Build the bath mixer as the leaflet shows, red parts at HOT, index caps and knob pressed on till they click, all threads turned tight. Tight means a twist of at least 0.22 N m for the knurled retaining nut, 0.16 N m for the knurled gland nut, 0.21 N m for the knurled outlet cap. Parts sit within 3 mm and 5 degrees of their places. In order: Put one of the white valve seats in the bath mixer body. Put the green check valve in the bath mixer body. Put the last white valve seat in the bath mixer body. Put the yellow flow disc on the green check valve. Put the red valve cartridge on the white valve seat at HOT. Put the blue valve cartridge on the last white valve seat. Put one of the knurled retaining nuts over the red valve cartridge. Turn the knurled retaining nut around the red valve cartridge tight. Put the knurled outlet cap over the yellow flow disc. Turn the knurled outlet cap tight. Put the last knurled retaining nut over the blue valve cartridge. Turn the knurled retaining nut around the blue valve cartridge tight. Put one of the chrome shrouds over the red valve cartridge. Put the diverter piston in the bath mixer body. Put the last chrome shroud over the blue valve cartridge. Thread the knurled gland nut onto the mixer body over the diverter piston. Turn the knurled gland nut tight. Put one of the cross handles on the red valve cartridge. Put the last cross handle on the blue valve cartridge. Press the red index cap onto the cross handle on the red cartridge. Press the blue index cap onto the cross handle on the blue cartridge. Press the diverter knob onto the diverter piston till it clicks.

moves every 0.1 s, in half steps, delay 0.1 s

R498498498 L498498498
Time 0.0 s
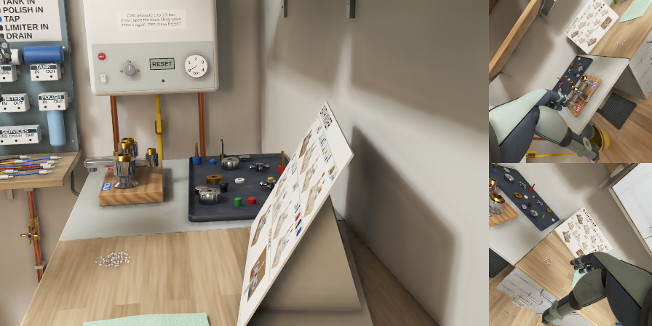C515 R385532480500600500600500499081t513490603i518589604m503590605r489590602e321478427 L345525585499600499400499500081t513510603i518411604m503411605r489410602e299464531

Lm500501500
Li498500500m500516499r500509501
Li497500500m500537488r500536496
Li496500500m501547468r502554473
Li497500500m502536463r502544457
Lm501516473r502521462
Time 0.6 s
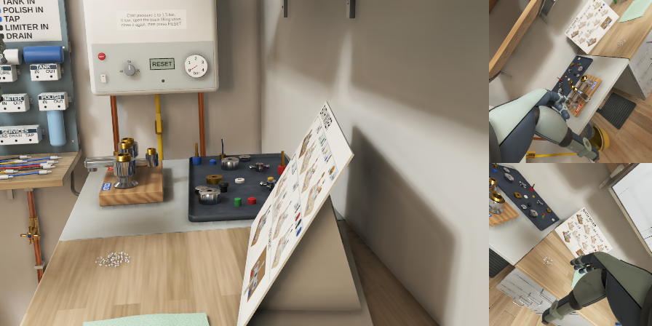C515 R385532480500600500600500499081t513490603i518589604m503590605r489590602e321478427 L345525586499600499400499500065t513510603i514411604m504455585r490457588e299464531

Li499500500m501504488r501504480
Lm500501494r500501493
Lm500500496r500499495
R494500492 L506506492500504500500t500497501i500503501m500500497r500499497
R488504482 L520518482500510500500t500493501i500507501
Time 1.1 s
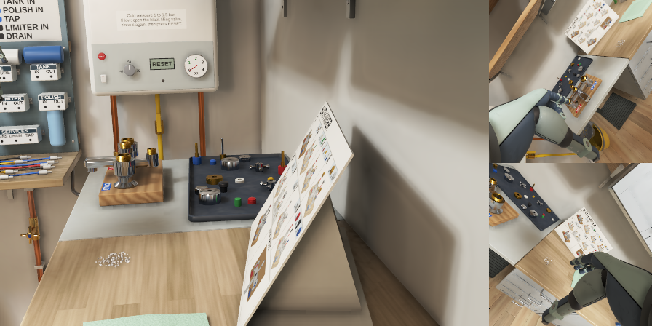C515 R384532480500600500600500499081t513490603i518589604m503590605r489590602e321478427 L345525585499600499400499501061t513511603i513411604m505463563r491466556e299464531

R482506466e484486468 L542536470500516500500t500491499i500510498e520508504
R476510450e470476456 L562552458500524500500t500489494i500510493e528512508
R466514434e470480440 L574562450500532500500t500489489i500509489
R458518424 L580566448500536498500t500489488i500509489
R456520416 L582568448500542498500t500490491i500509493e556534528
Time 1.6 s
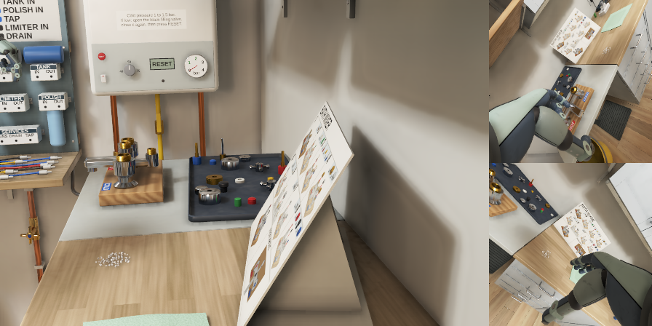C515 R378535467501600500600499499081t513490603i518589604m503590605r489590602e316475416 L360538576499600499403499523037t513495597i513427596m505463563r492466556e306468533

R452522408 L582570448502550498500t500490496i500509497e550536542
R450522406 L580570448502556498500t500496499i500504499m500500499r500500499e550544552
R448522406 L580568446500560498500t500498500m500501500e554556562
R450522410 L580568446500564498500t500499499i500502499m500501500e560572566
R454520414 L582570446500568500500t500493498i501509497m500500499r500500499e562594572
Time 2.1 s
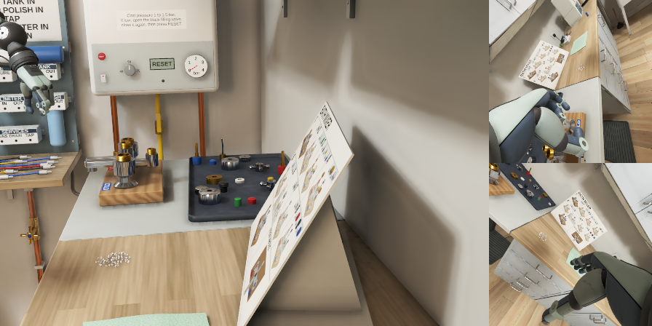C515 R365541443501600501600499499081t513490603i518589604m503590605r489590602e307477391 L384558562499600500426500568023t513485591i513436591m505464562r492466555e320479545

R462518428 L574564452500562500500t500501499i500501500m500499500r500500501e556604570
R470512446 L562552460500552498500t500501500i500500501r500500501e544606560
R474508458 L552544464500546496500t500502501i499496502m500500501e542618548
R478508466 L544536470500538496500e538628532
R484506474 L534526478500530498500i500499500e528612518
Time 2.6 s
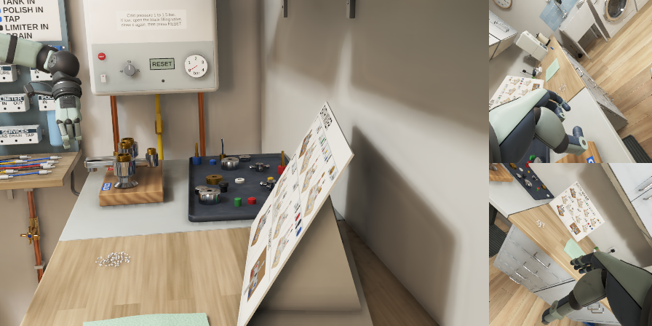C515 R357546427501600501600499499081t513490603i518589604m503590605r489590602e297485373 L402574550499600500470500596021t513484590i514438592m505463562r492466556e335507561

R490502484 L518514488500516498500t501500500e516572504
L504502496500506498500e506528498
hold
hold
hold
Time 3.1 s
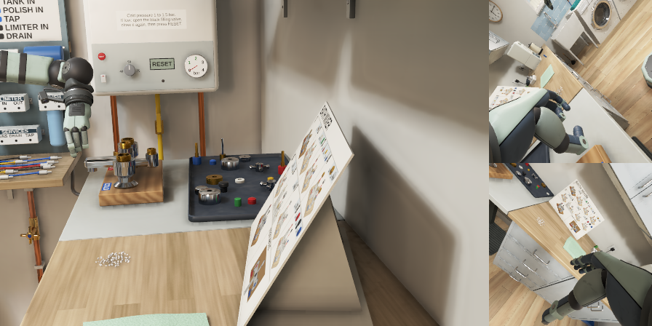C515 R355546424501600500600499499081t513490603i518589604m503590605r489590602e295488370 L406576549500600500481500598021t514484591i514438591m505463563r492466556e338522563

hold
L496500496
L494498494
R496498498
hold
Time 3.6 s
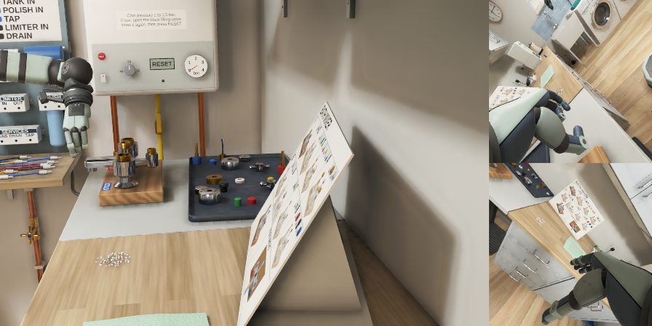C515 R356546424500600500600500499081t513490603i518589604m503590605r489590602e295488370 L406576548500600500481500598021t514484591i514438591m505463563r492466556e338522563

hold
hold
B501501500
B504504499
B510510497
B518516496
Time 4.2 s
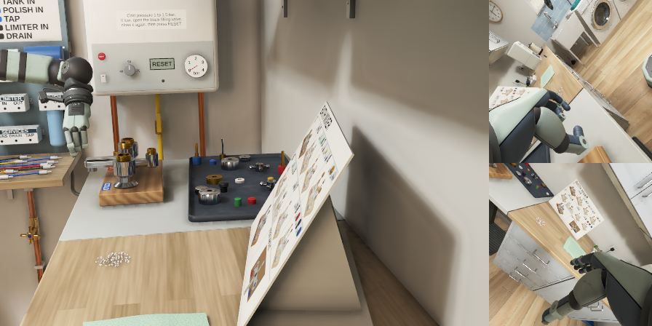C515 R356546424501600500600499499081t513490603i518589604m503590605r489590602e296488371 L406576548500600500481500598021t514484591i514438591m505463563r492466556e339522564

B525522494
B530528493
B535533492
L496498504 B540537491
B544540489
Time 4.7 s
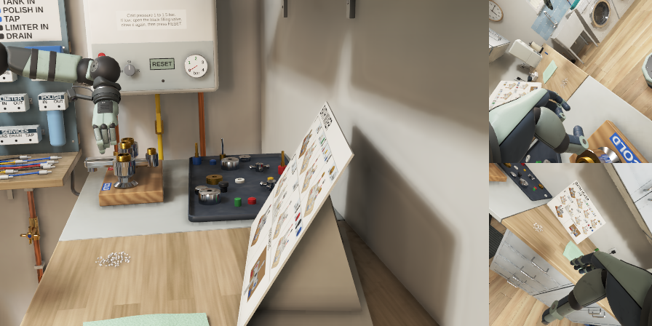C515 R369546434500600500600500497081t513490603i518589604m503590605r489590602e308488383 L422576557500600500483500599021t514484591i514438591m505463563r492466556e355522574

B547543489
B549545488
B550546488
B551547488
B551547488
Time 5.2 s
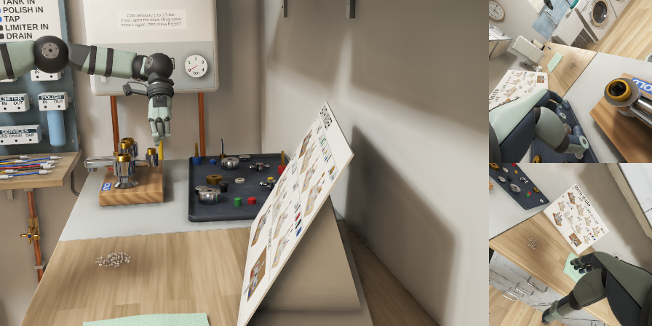C515 R394546453500600500600500492081t513490603i518589604m503590605r489590602e329488404 L452576574500600500488500599021t514484591i514438591m505463563r492466556e386522593

B548545488
B546542489
B543539490
B539536491
B534532492
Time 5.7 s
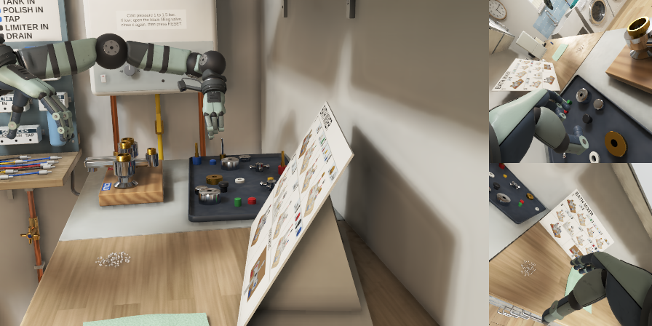C515 R419546471500600500599500488081t513490603i518589604m503590605r489590602e353488424 L483576589500600500492500600021t514484591i514438591m505463563r492466556e417521611

B528526493
B522521495
B516515496
B510509497
hold
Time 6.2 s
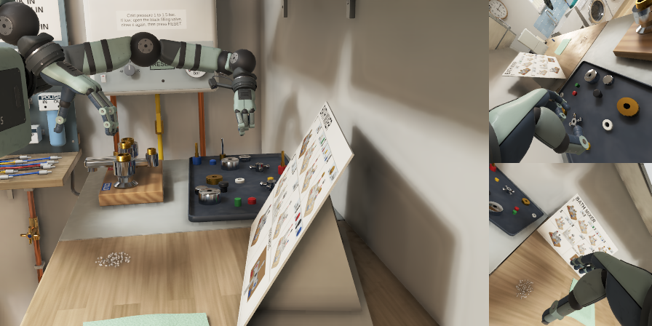C515 R434546481500600500599500486081t513490603i518589604m503590605r489590602e366488435 L500576597500600500494500600021t514484591i514438591m505463563r492466556e435521621

hold
hold
hold
hold
L500520502
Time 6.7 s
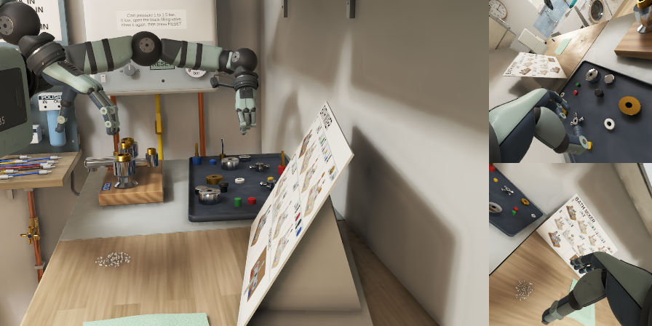C515 R434546480501600500599499486081t513490603i518589604m503590605r489590602e367488436 L500576597501600500494500600021t514484591i514438591m505463563r492466556e436521621

L498538500
L496556498
L496566498
L498570500500500500500
L498566500
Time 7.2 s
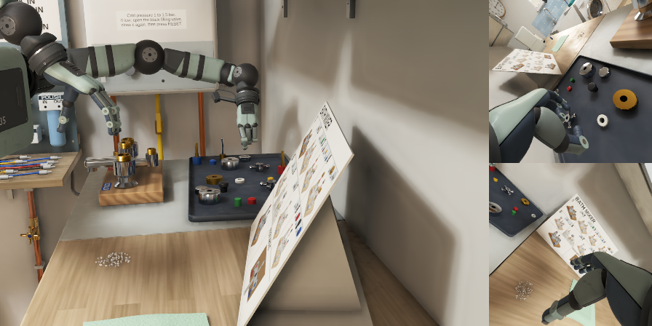C515 R434546481501600500599499486081t513490603i518589604m503590605r489590602e367488436 L501588597500600500494500600021t514484591i514438591m505463563r492466556e437528620

L498554498498500500500
L496538498
L496520500
hold
hold
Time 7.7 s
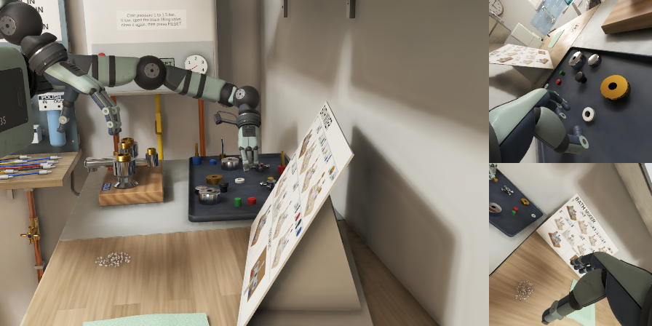C515 R434546481501600500599500486081t513490603i518589604m503590605r489590602e367488436 L501601597500600499495501600021t514484591i514438591m505463563r492466556e437537620

hold
hold
hold
L494496500
hold
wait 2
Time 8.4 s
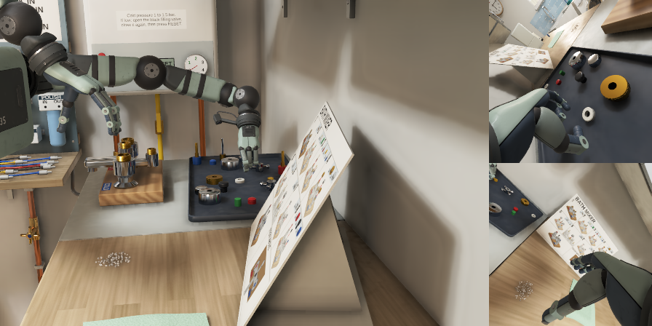C515 R434546481501600500599499486081t513490603i518589604m503590605r489590602e367488436 L501601597500600500494500600021t514484591i514438591m505463563r492466556e437537620

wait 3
L484514496502500500500
L474528492
L478530492
L486528496
L492518498
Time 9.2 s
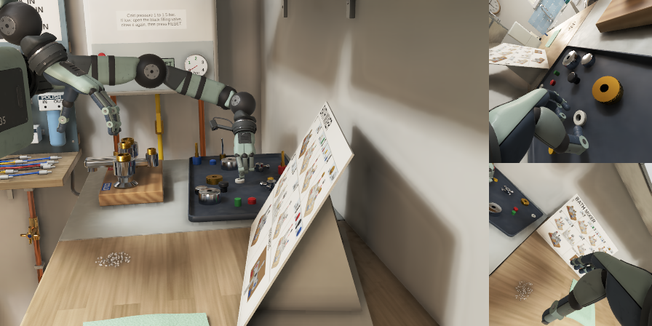C515 R434546481501600500599499486081t513490603i518589604m503590605r489590602e367488436 L498606596500600501494499600021t514484591i514438591m505463563r492466556e438536619

hold
hold
hold
hold
L494500498
hold
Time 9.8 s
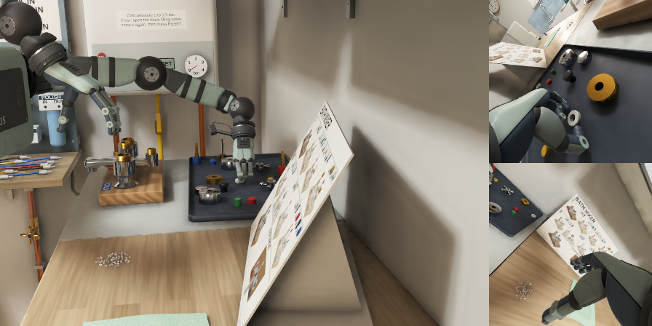C515 R434546481501600500599499486081t513490603i518589604m503590605r489590602e367488436 L498608596500600500494500600021t514484591i514438591m505463563r492466556e438537618

L496500500
L496500500t500498500i500502500
L496500500t500495500i500505500
hold
Li500505500
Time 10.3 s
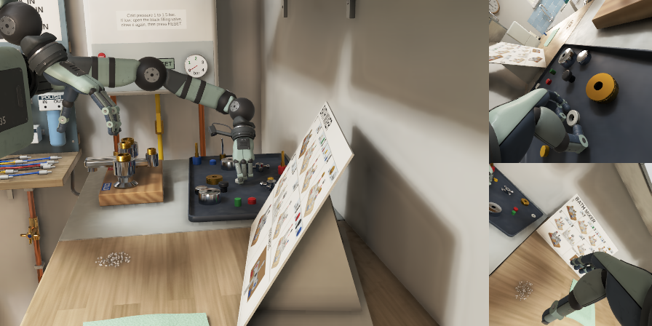C515 R434546481501600500599499486081t513490603i518589604m503590605r489590602e367488436 L498609596500600500494500600016t514481591i514441592m505463563r492466556e438537618

Lt500498500i500505500
Lt500498500i500505500
L496500500t500501499i500501499
Lt500499498i500503498m500500498r500500498
L494502500t501497498i501503498m500500497
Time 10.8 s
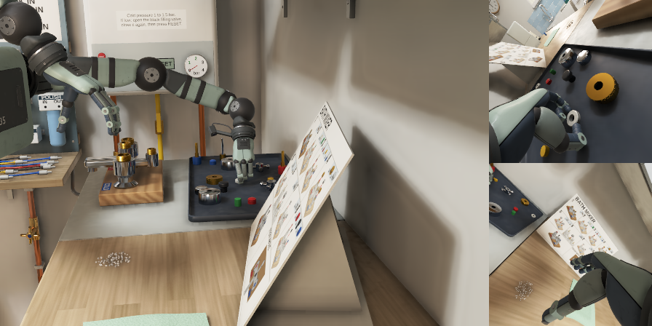C515 R434546481501600500599499486081t513490603i518589604m503590605r489590602e367488436 L498609596500600500494500600013t514480591i514444592m505463562r492466556e438538618

Lr500500497
L496500498t501496499i501504499m500500497
L496502498i500505499m500500497r500500498
Lr500500498
Lm500500497r500500498
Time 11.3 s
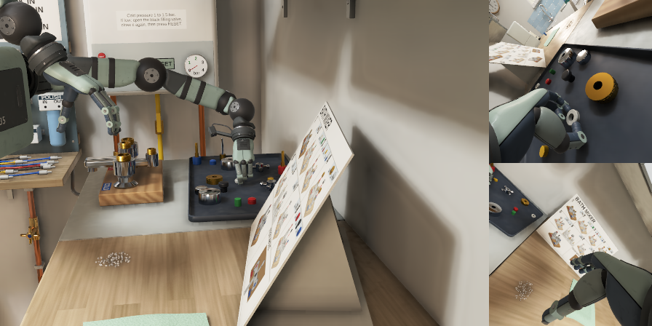C515 R434546481501600500599499486081t513490603i518589604m503590605r489590602e367488436 L498609596500600500494500600011t515478590i515445591m505463558r492466552e438538618

L496500500
Lt499497499m500500498r500500498
Li501505499m500500498r500500498
hold
Lm500499498r500499498
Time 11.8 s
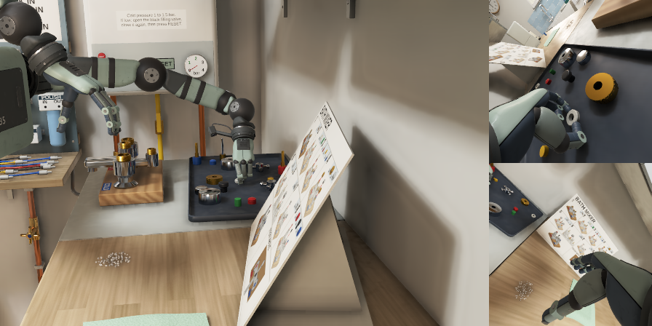C515 R434546481501600500599499486081t513490603i518589604m503590605r489590602e367488436 L498609596500600500494500600011t515478590i515445591m505463554r492466549e438538618

hold
L496492500
L496484500
L496476498r500499499
L490472500500502500500
